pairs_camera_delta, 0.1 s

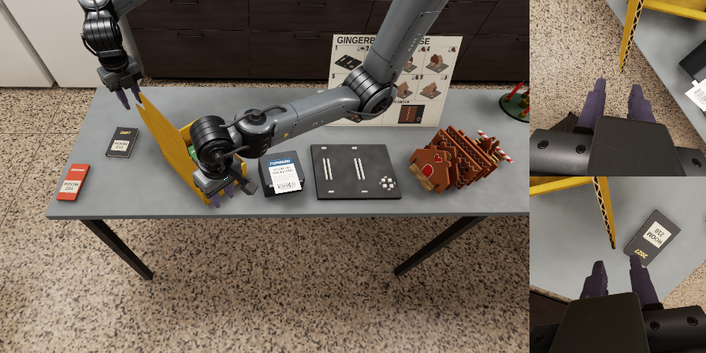R -390 -222 898, -3 55 83, -74 54 -39, 30. L -103 48 729, -3 55 84, 74 -55 39, 30. Base. Camera 1678, 3 -55 -83

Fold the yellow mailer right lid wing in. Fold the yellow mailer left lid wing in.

R: position x=+6 y=+6 z=-2 | L: position x=-5 y=-4 z=+5
